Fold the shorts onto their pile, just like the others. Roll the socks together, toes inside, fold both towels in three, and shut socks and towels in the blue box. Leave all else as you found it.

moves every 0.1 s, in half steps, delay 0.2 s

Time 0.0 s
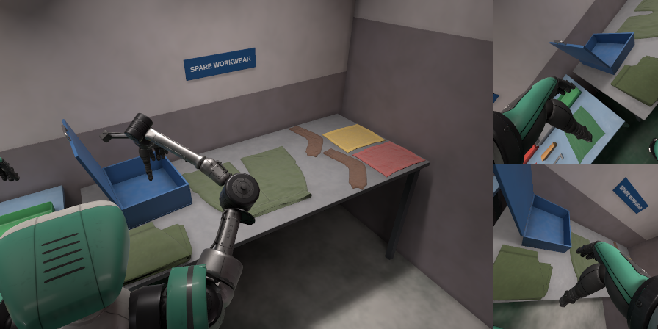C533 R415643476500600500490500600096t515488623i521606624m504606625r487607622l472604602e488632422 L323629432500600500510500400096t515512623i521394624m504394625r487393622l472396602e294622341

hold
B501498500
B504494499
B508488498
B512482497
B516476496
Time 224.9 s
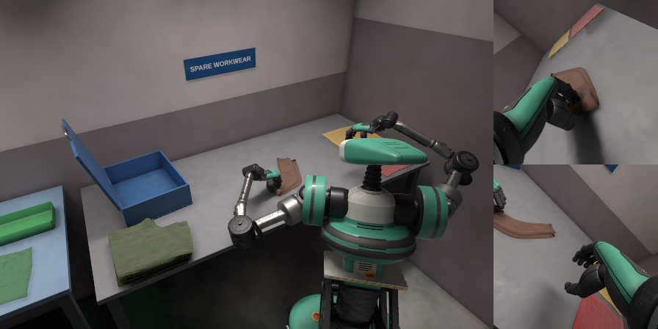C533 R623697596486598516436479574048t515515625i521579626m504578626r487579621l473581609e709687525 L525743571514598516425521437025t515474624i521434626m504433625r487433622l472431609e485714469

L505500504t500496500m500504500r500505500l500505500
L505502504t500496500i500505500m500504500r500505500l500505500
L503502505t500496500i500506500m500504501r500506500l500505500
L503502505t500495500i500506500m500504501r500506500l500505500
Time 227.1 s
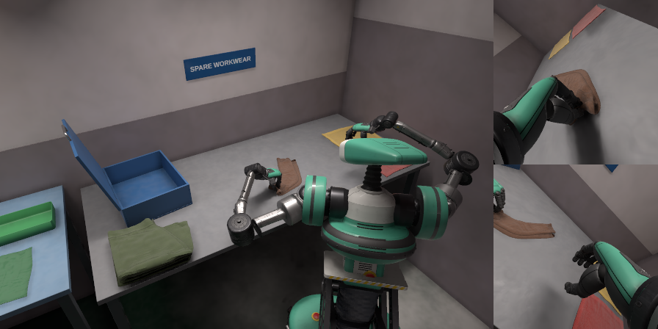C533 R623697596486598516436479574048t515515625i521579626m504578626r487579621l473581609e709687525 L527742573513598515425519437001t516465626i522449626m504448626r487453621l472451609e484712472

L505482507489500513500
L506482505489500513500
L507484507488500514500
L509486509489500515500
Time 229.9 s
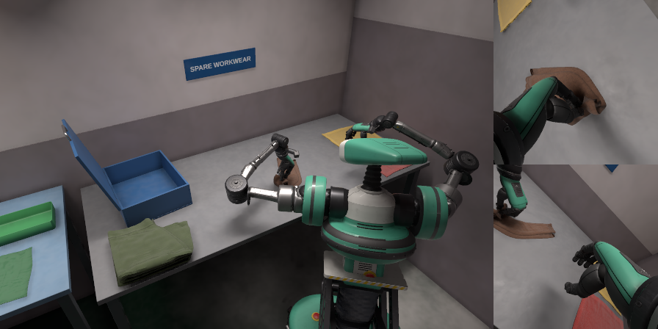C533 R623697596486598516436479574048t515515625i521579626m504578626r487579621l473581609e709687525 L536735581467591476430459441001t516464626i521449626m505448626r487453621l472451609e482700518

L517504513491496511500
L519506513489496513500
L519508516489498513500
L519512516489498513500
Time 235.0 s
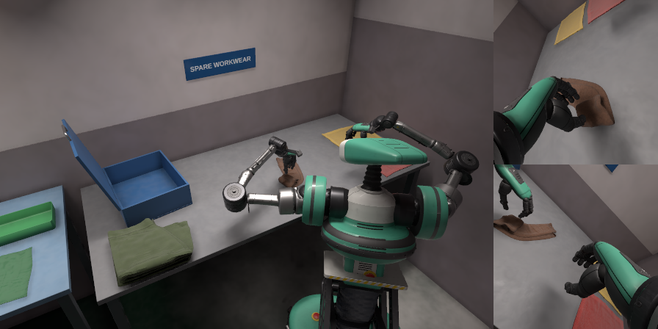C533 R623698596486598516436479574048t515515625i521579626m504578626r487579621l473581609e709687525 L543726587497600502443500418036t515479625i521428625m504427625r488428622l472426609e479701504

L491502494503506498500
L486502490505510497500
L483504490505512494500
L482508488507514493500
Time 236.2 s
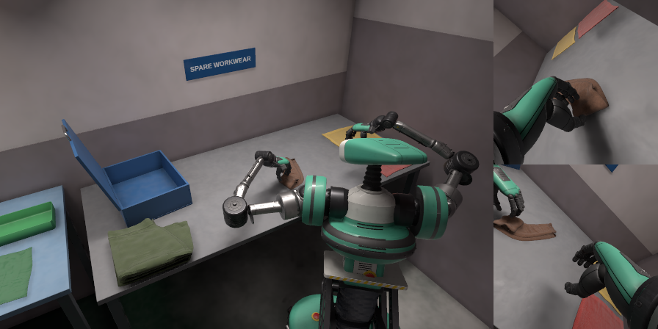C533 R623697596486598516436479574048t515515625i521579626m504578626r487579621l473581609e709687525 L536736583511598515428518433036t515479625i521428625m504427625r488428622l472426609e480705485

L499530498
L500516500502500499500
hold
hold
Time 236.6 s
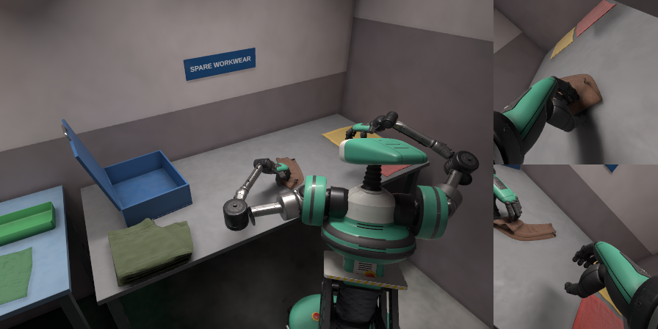C533 R623697596486598516436479574048t515515625i521579626m504578626r487579621l473581609e709687525 L536742583513598517428521433036t515479625i521428625m504427625r488428622l472426609e480705483

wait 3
L500502500
hold
L500504500
Lm500501501
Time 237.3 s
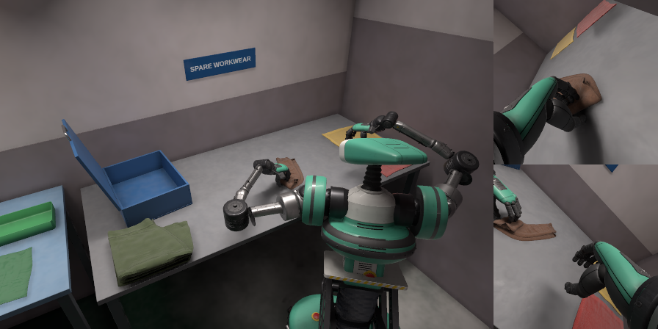C533 R623697596486598516436479574048t515515625i521579626m504578626r487579621l473581609e709687525 L536742583513598517429521433036t515479625i521428625m504427625r488428622l472426609e480705482

hold
hold
L502502499
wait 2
Li500500501
hold
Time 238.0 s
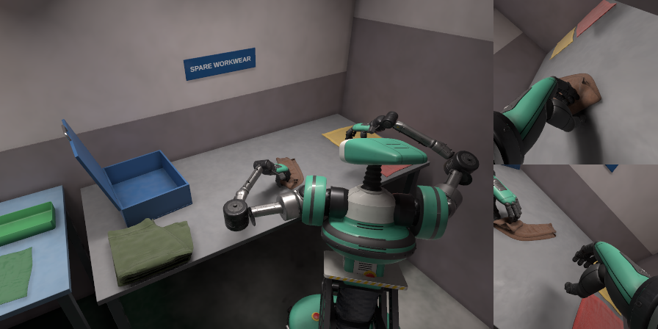C533 R623697596486598516436479574048t515515625i521579626m504578626r487579621l473581609e709687525 L536743583513598517429521433036t515479625i521428626m504428626r488428622l472426609e480705482

Lm500499500
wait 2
Li501499500
L501502502t500495500i500507500m500505500r500505500l500505500
L502502503i500508499r500506500
L505502504t500495500i500508499m500505500r500506499l500505500
L505502504t500495500i500508499m500505500r500506499l500505500
L505504504t500495500m500505500r500506500l500505500
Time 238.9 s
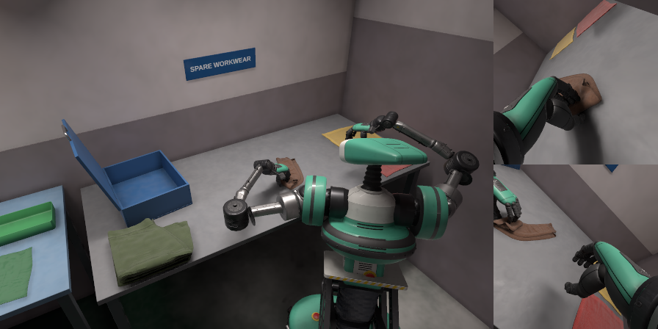C533 R623697596486598516436479574048t515515625i521579626m504578626r487579621l473581609e709687525 L537743583513598517429521433025t515473625i521435626m504433625r488434622l472431609e480705483

L503504505t500495500i500506500m500505500l500505500
L505502504t500495500i500506500m500505500r500505500l501505500
L505504504498500501500t500495500i500506500m500505500r500505500l501505500
L505504504t500495500i500507500m500505500r500505500l500505500
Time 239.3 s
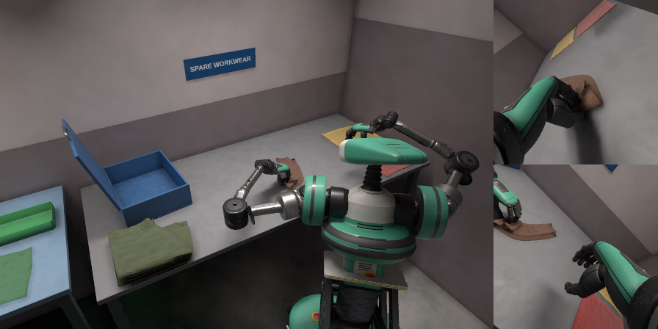C533 R623697596486598516436479574048t515515625i521579626m504578626r487579621l473581609e709687525 L538743584513598517429521433014t515468625i521440626m504438625r488439622l472437609e480705485

L503504505t500494500i500508499m500505500r500505500l500505500
L504504502t500493500i500508499m500505500r500506500l500505500
L504504502t500492499i500507499m500506500r500506500l500505500
L504504502t500491499i500503499m500506500r500506499l500505500
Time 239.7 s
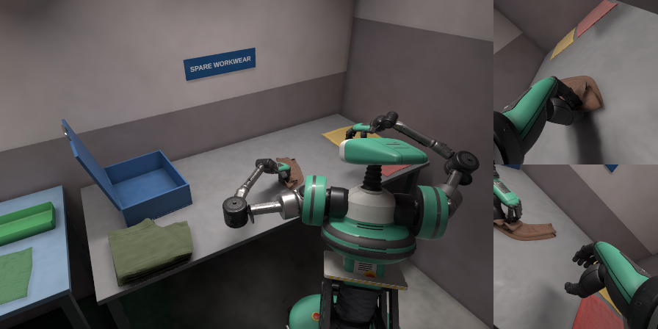C533 R623697596486598516436479574048t515515625i521579626m504578626r487579621l473581609e709687525 L539742585513598517429521433005t515465626i521446627m504444626r488446622l472444609e480704486

Lt500495498m500507499r500506499l500505500
L500504500t500491498i499504499m500503499l500505500
Lt501478492i499512496m500505497
Lt503466486i498518493m501508495
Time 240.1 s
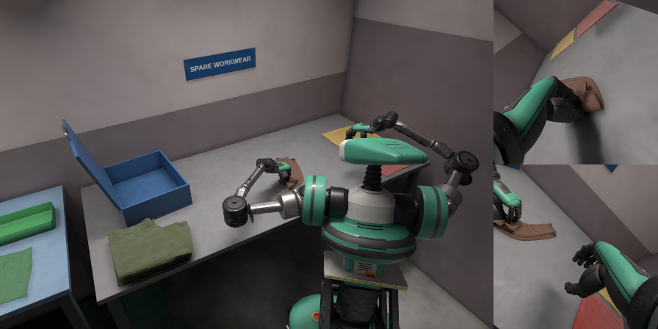C533 R623697596486598516436479574048t515515625i521579626m504578626r487579621l473581609e709687525 L540742585513598517428521433003t515465626i521448626m504446626r488452622l472450610e480704487

L500502500t504461481i498521490m501510494
Lm501511495
hold
hold
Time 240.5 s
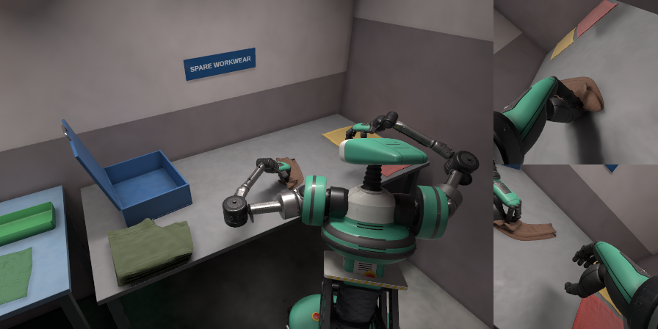C533 R623697596486598516436479574048t515515625i521579626m504578626r487579621l473581609e709687525 L540742585513598517428521433000t515463626i521448626m504447626r488452622l472451609e480704487

hold
L498498501498498501500
L500496503495496503500
L501494504493494507500
L502492506491492509500
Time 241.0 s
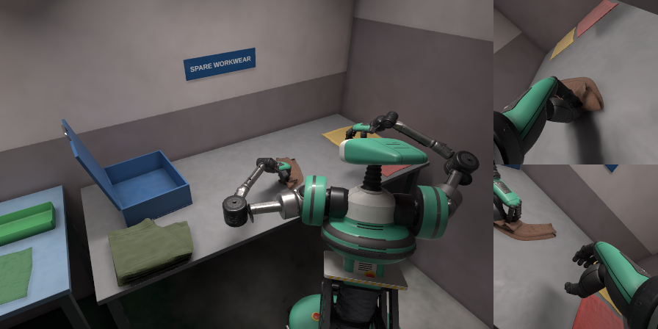C533 R623697596486598516436479574048t515515625i521579626m504578626r487579621l473581609e709687525 L539741585512598515429519432000t515462625i521448626m504447626r488453622l472451609e480704487

L502488506491490509500
L503484508490488510500
L503484508490488510500
L504486509490488510500
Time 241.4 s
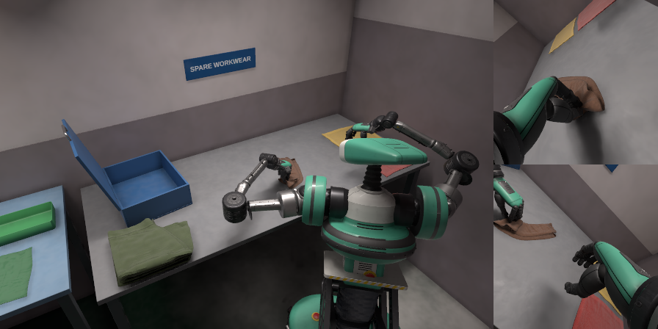C533 R623697596486598516436479574048t515515625i521579626m504578626r487579621l473581609e709687525 L540739586505599509433510427000t515462625i521448626m504447626r488453622l472451609e479702492

L506486508489488508500
L507486510489488508500
L507486510489488508500
L505488511489486508500
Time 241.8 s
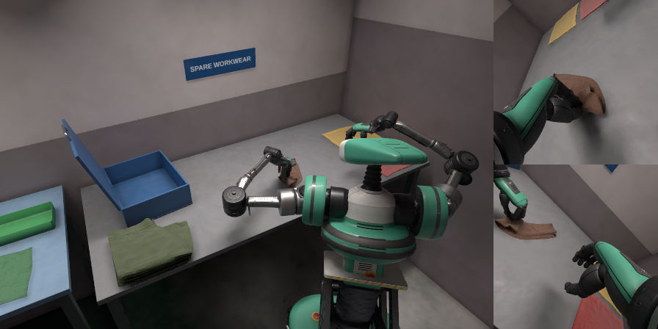C533 R623697596486598516436479574048t515515625i521579626m504578626r487579621l473581609e709687525 L541736588497600501440499420000t515462625i521448626m504447626r488453622l472451609e479701500

L508488511490486510500
L508490511490488510500
L508490511490488507500
L508492511490488507500
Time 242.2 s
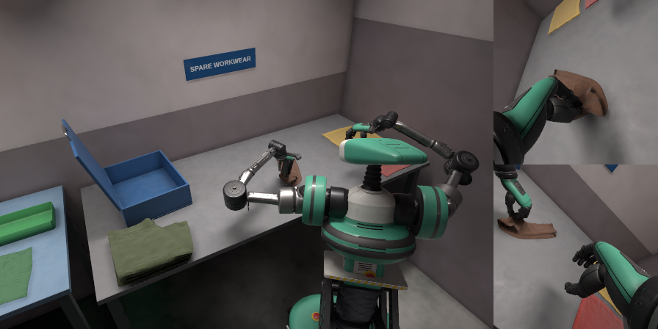C533 R623697596486598516436479574048t515515625i521579626m504578626r487579621l473581609e709687525 L541734590492599493447490416000t514462625i521448626m504447626r488453622l472451609e480700509

L507496513490488507500
L507498513487488507500
L507500513487486507500
L507500513487486507500
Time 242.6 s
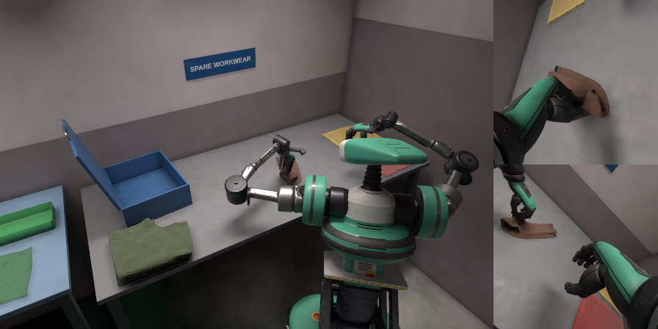C533 R623697596486598516436479574048t515515625i521579626m504578626r487579621l473581609e709687525 L543733592488598483456480413000t514461625i521448626m504447626r488453622l472451609e481700517

L507500513487488507500
L507500513488488504500
L505500514488488504500
L505500514486488505500
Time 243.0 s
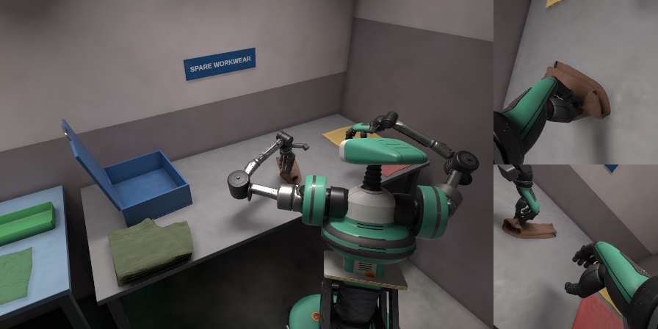C533 R623697596486598516436479574048t515515625i521579626m504578626r487579621l473581609e709687525 L544734595487596474465471411000t514461625i521448626m504447626r488453622l472451609e484700525

L506500515487488507500
L508502514489488505500
L505502514489488505500
L504502512491488504500
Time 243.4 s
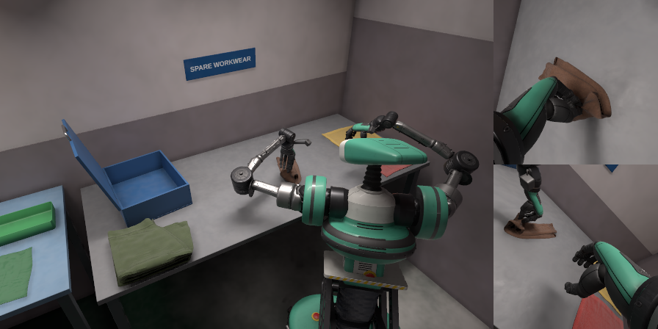C533 R623697596486598516436479574048t515515625i521579626m504578626r487579621l473581609e709687525 L545734597486592464473462411000t514461625i521448626m504448626r488453622l472451609e488701533

L503502510492490503500
L503500508494494502500
L502500503
hold
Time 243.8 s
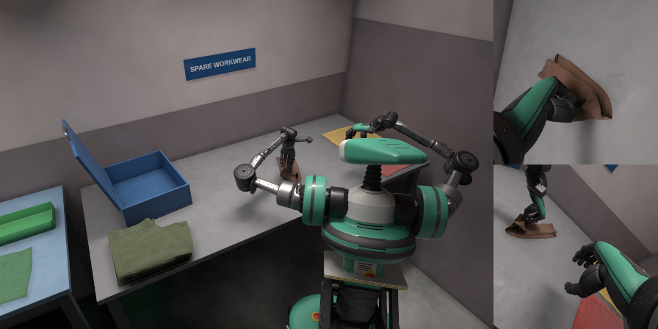C533 R623697596486598516436479574048t515515625i521579626m504578626r487579621l473581609e709687525 L546734599487590458479456412000t514461625i521448626m504448626r488453622l472451609e490701538

hold
hold
L501500502498498501500
L502500506496494501500
L503500508494492502500
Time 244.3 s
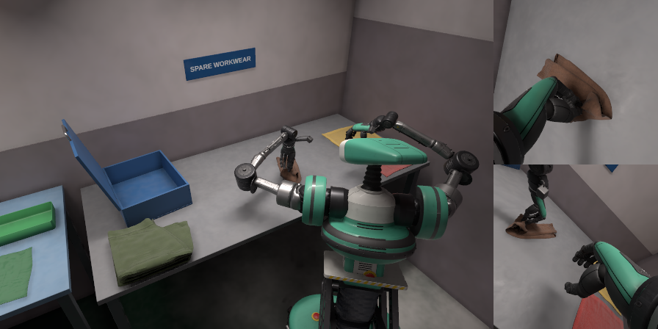C533 R623697596486598516436479574048t515515625i521579626m504578626r487579621l473581609e709687525 L546734599487590458479456412000t514461625i521448626m504448626r488453622l472451609e491701538

L503500510493490500500
L504502512491490501500
L503504515491490501500
L504504517491488501500
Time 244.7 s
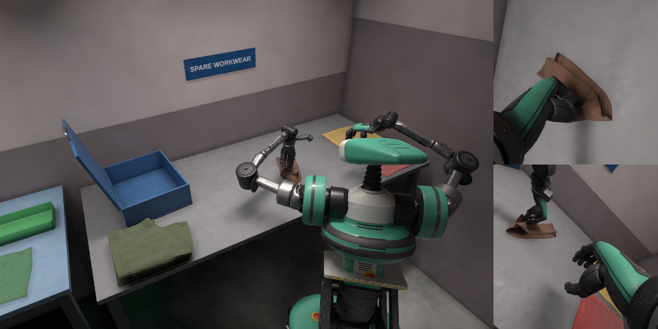C533 R623697596486598516436479574048t515515625i521579626m504578626r487579621l473581609e709687525 L546734601489587453486451414000t514461625i521448626m504448626r488453622l472451609e493701542

L503504515491488501500
L503504515491488501500
L502506516492488503500
L502508516491488501500
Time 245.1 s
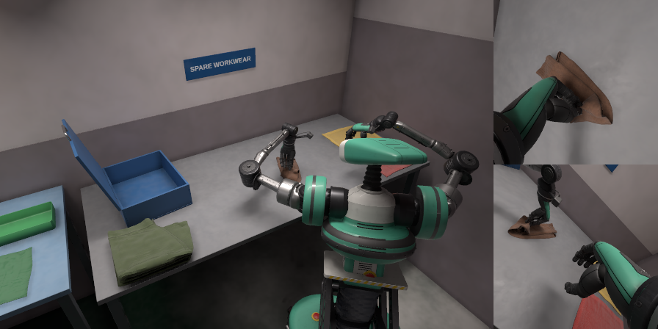C533 R623697596486598516436479574048t515515625i521579626m504578626r487579621l473581609e709687525 L547735604493584446493446416000t514461625i521448626m504448626r488453622l472451609e496701546

L502510516491488501500
L502510516490488500500
L502512516493488500500
L500514514493488500500e514496512
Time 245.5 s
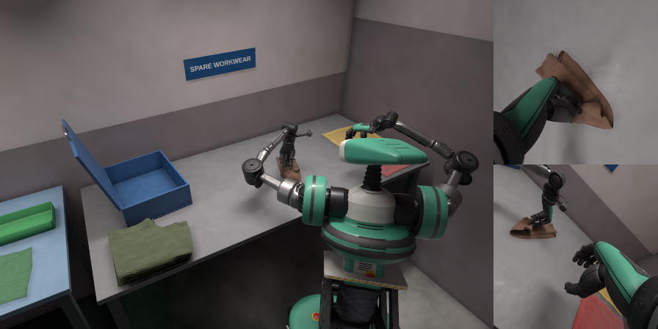C533 R623697596486598516436479574048t515515625i521579626m504578626r487579621l473581609e709687525 L548737607497580440500440420000t514461625i521448626m504448626r488453621l472451609e500702550

L500514514493490500500
L499510513494492499500
L499510508496494501500
hold
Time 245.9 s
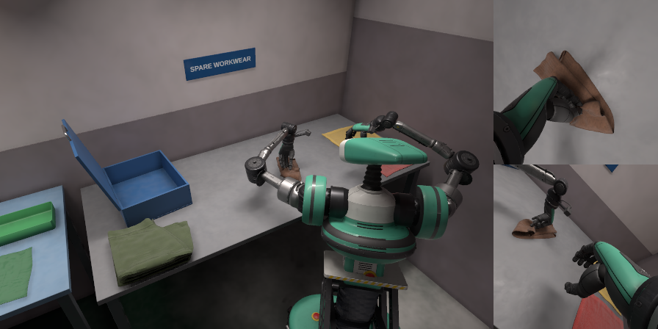C533 R623697596486598516436479574048t515515625i521579626m504578626r487579621l473581609e709686525 L548739610501577437506437423000t514461625i521448626m504448626r488453621l472451609e503701552

hold
hold
hold
hold
hold
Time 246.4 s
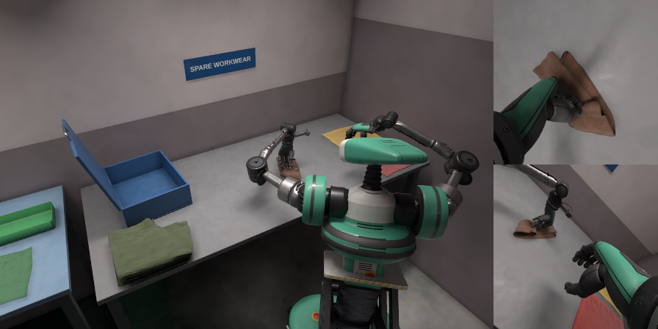C533 R623698596486598516436479574048t515515625i521579626m504578626r487579621l473581609e709686525 L548740611502576435507436424000t514461625i521448626m504448626r488453621l472451609e503701553

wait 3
L500498500502500499500t505465483i498520491m501509495r500499500l500499500
L501498502504500499500t504479490i499510495m500501497r499492501l499494501
L501496502507500500500t502503498i500491499m500489499r499480502l498481501
L501496502507500500500t501518500i499482500m500485500r499479501l500476500
L500496500507500500500t501522500i500480499m500482500r501482499l501481499
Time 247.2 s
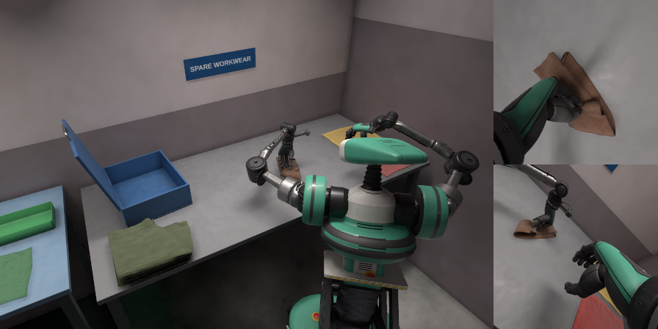C533 R623697596486598516436479574048t515515625i521579626m504578626r487579621l473581609e709686525 L548740611502578437507438422000t514460624i521446626m504443625r487444623l471444610e503701552

L500496500507500500500m500488500l502491499
L500496500507500500500t500506500i500494500m500494500l501496499
L501496502507502500500i500499500m500499500
L501494504507502500500
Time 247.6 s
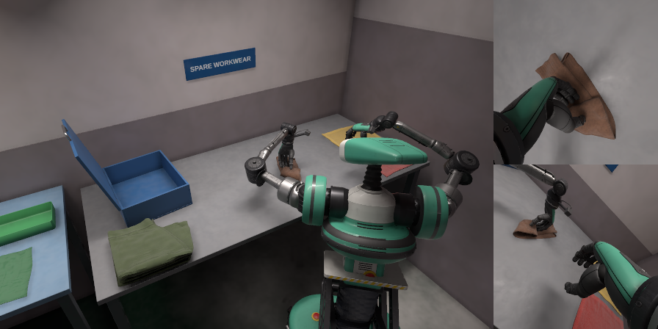C533 R623697596486598516436479574048t515515625i521579626m504578626r487579621l473581609e709686525 L548739611502581442507442419039t515480624i521426625m504426625r488426622l472425609e501701551

L500492507508502501500
L500488510513502501500
L500486510516504501500
L500482507517506500500
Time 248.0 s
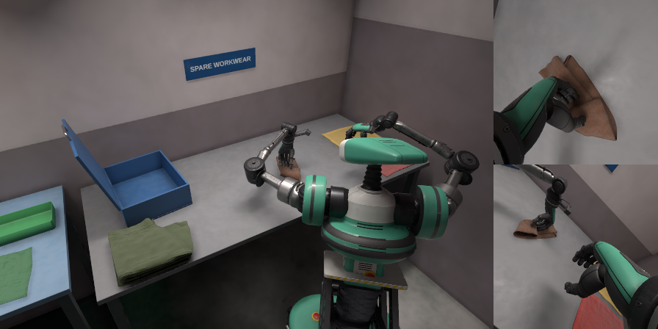C533 R623698596486598516436479574048t515515625i521579626m504578626r487579621l473581609e709687525 L548738613501585447506447416038t515480624i521427625m504427625r488426622l472424609e500701550

L500480503518506502500
L500478497520506500500
L501478494520506500500
L500476493519508499500
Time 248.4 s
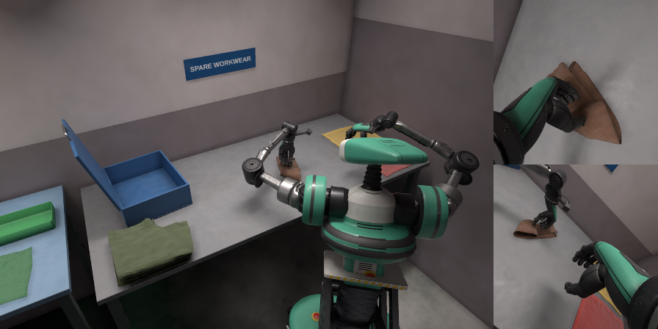C533 R623698596486598516436479574048t515515625i521579626m504578626r487579621l473581609e709687525 L548734614498592460502460408038t515480624i521427625m504427625r488426622l472424609e498700547

L499476491519508499500
L500478490520508500500
L501480487520508500500
L501482487519508499500
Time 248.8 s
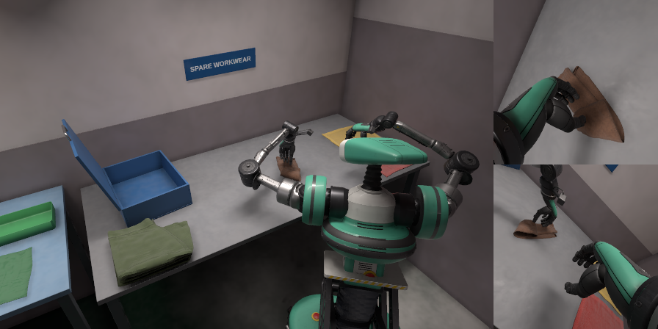C533 R623698596486598516436479574048t515515625i521579626m504578626r487579621l473581609e709687525 L548730613496596473497473404038t515480624i521427625m504427625r488426622l472424609e494700542

L500484486518508497500
L498486484518510497500
L498488480519510499500
L497488475519510499500
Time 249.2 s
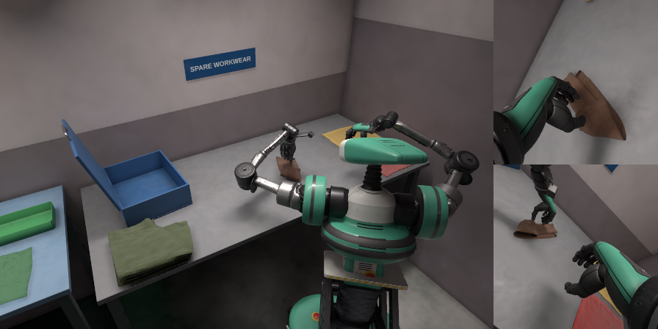C533 R623698596486598516436479574048t515515625i521579626m504578626r487579621l473581609e709687525 L548728611496599485492484402038t515480624i521427625m504427625r488426622l472424609e490700536

L496490473518510497500
L496492473515510497500
L495494476515508497500
L498494480512506499500
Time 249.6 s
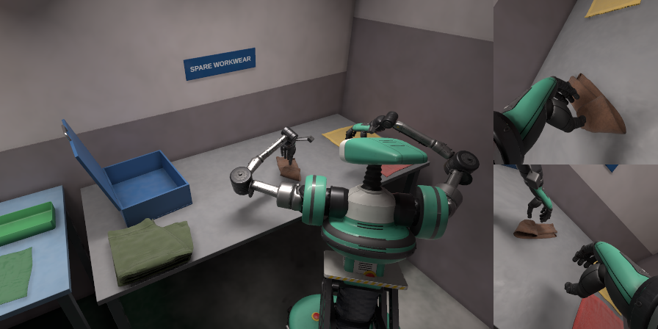C533 R623697596486598516436479574048t515515625i521579626m504578626r487579621l473581609e709687525 L547726607497600498485497401038t515480624i521427625m504427625r488426622l472424609e485700527

L497496482509506499500
hold
hold
hold
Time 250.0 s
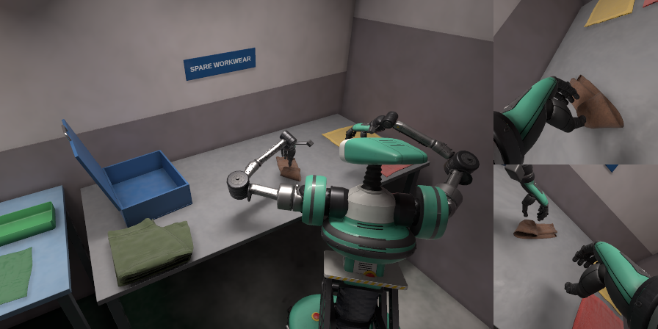C533 R623697596486598516436479574048t515515625i521579626m504578626r487579621l473581609e709687525 L547725603498600504481504402038t515480624i521427625m504427625r488426622l472424609e482700521

L502500496502504499500
L503500490503508500500
L504500485504510499500
L506500484504514499500
L506504481505516497500
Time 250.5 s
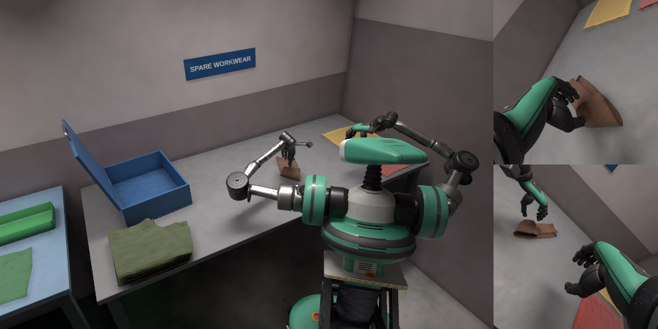C533 R623697596486598516436479574048t515515625i521579626m504578626r487579621l473581609e709686525 L547725602498600506477505403038t515480624i521427625m504427625r488426622l472424609e482699519

L505506479506520498500e491506470
L503510480506520498500
L503512480506520498500
L500512483505520497500
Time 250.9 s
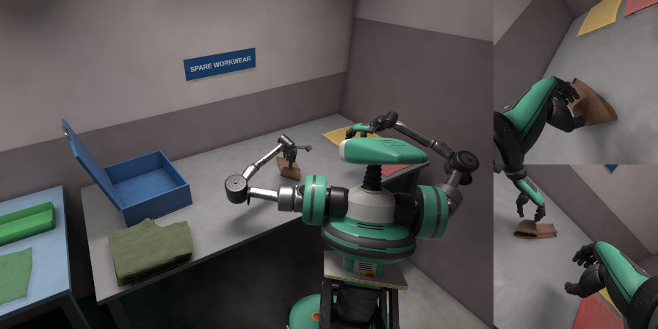C533 R623698596486598516436479574048t515515625i521579626m504578626r487579621l473581609e709687525 L549726599500600510466509407038t515480624i521427625m504427625r488426622l472424609e480700513

L498516484506518498500
L496530483508514497500
L494542485509508496500
L495548489508504494500
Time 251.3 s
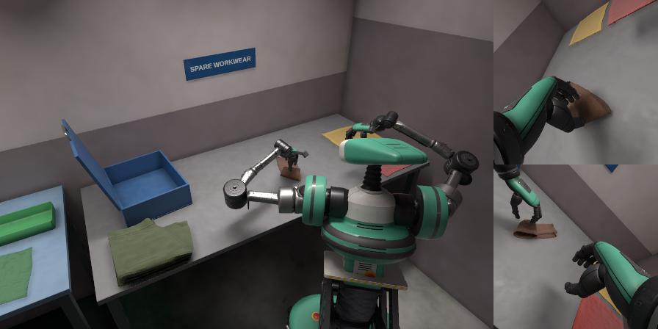C533 R623697596486598516436479574048t515515625i521579626m504578626r487579621l473581609e709687525 L549729596503599514454514412038t515480624i521427625m504427625r488426622l472424609e479700505

L497546492507500495500
L499540496
L500530497502500499500
L500516500
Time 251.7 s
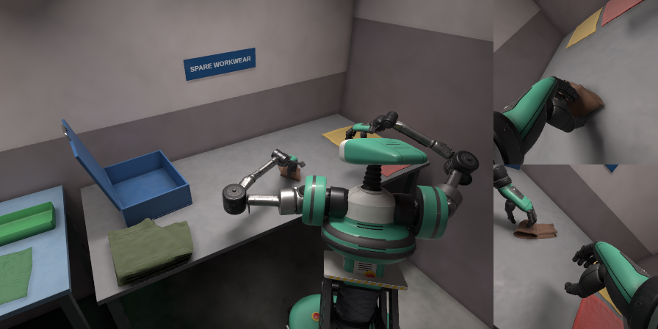C533 R623697596486598516436479574048t515515625i521579626m504578626r487579621l473581609e709687525 L548740594507598519453520414038t515480624i521427625m504427625r488426622l472424609e479700499

hold
hold
hold
hold
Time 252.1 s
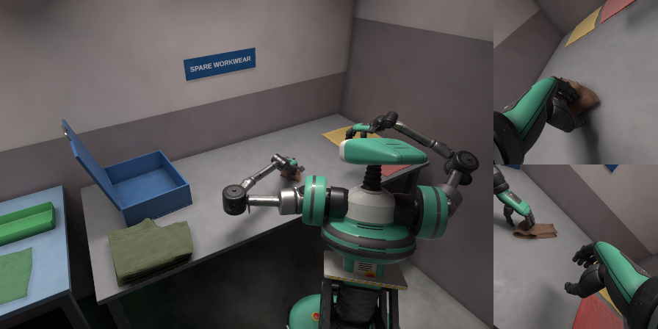C533 R623697596486598516436479574048t515515625i521579626m504578626r487579621l473581609e709687525 L548742594507598520453521414038t515480624i521427626m504427625r488426622l472424609e479700498

L500502500i500500501
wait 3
L500502500m500500501
hold
hold
Li501499499
L501502502
L501502502500500500500
L500502500
Lm500499500
hold
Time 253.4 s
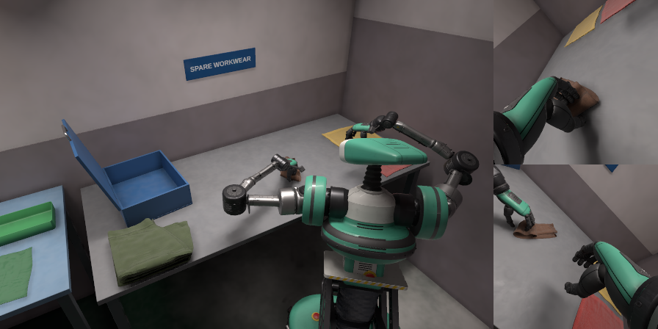C533 R623697596486598516436479574048t515515625i521579626m504578626r487579621l473581609e709687525 L548742594507598520453521414038t515480624i522427625m504427626r488426622l472424609e479700498

Li499500501
Lt500497500i499501501m500503500r500503500l500503500
L501502502500500500500t500495500i500504500m500505500r500505500l500506500
L502502503t500495500i500506500m500505500r500505500
L503504505502500499500t500496500i500506500m500505500r500505500l500505500
L503504505t500496500i500505500m500505500r500505500l500505500
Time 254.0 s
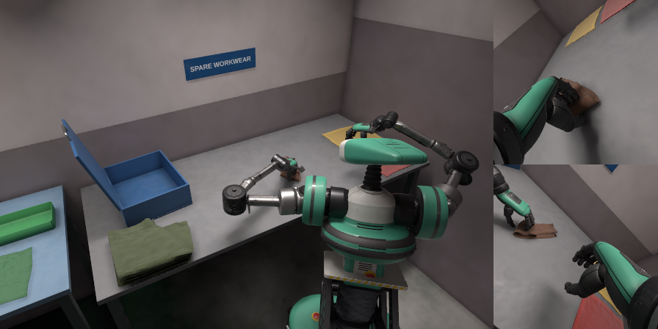C533 R623697596486598516436479574048t515515625i521579626m504578626r487579621l473581609e709687525 L548742594507598520453521415031t515476624i521430625m504430625r488430622l472429609e479700499

L502504503t500496500i500506500m500505500r500505500l500505500
L501504504t500496500i500506500m500505500r500505500l500505500
L503504505500500500500t500495500i500506500m500506500r500505500l500505500
L503506505i500507500m500506500r500505500l500505500
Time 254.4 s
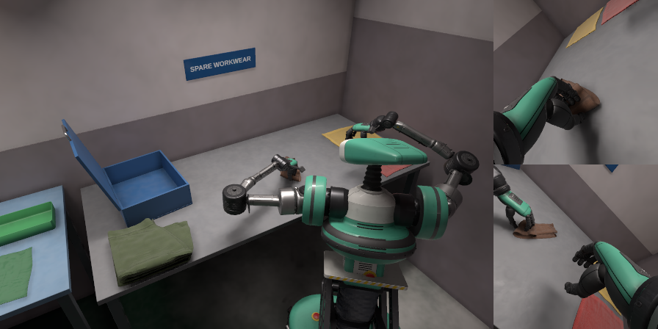C533 R623697596486598516436479574048t515515625i521579626m504578626r487579621l473581609e709687525 L549742595508597521453523415021t515471624i521435626m504435626r488436622l472435609e479700500

L502506503500500500500t500495500i500508499m500506500r500505500l500505500
L502506503t500495500i500508499m500506500r500505500l500505500
L502506503499500498500t500494499i500508499m500506499r500506500l501505500
L501506504t500493499i500507499m500506499r500506500l501505500
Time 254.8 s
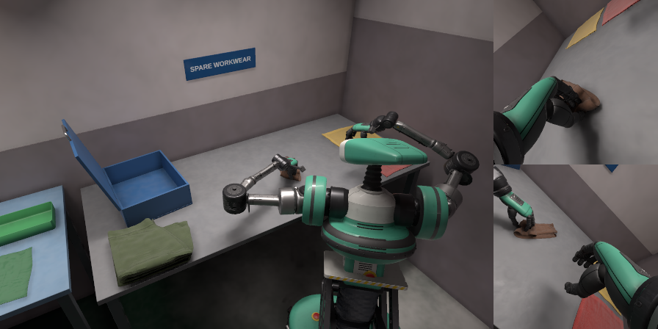C533 R623697596486598516436479574048t515515625i521579626m504578626r487579621l473581609e709687525 L550742596508597523453524415012t515468625i521441626m504440626r488441622l472441609e479700501

L501506504500500500500i500508499m500506500r500506500l500505500
Lt500495500i500503499m500506500r500506499l500505500
L501506502500500500500t500498499m500506499r500506499l500505500
L500506500t500489497i499508497m501504498
